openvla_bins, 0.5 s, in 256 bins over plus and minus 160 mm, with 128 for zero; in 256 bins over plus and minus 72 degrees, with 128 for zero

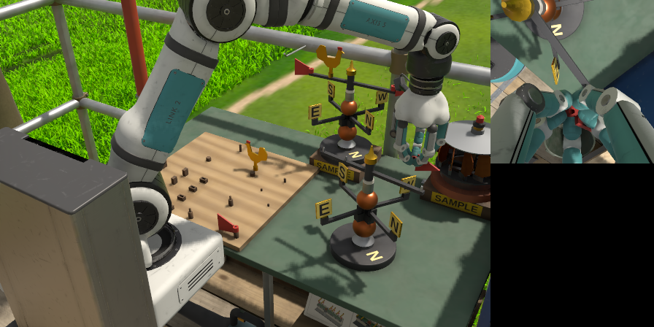R 343 -15 1077, 4 84 54, 74 34 -58, 9, tips 0 -12 146, 11 -3 147, 8 9 147, -8 11 146, -12 -4 146. Base. Camera 901, -5 -84 -54

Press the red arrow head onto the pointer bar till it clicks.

145 153 137 128 128 128 0 128 128 128 128 128 128 128 128 128 128 128 128 128 128 128 128 128 128
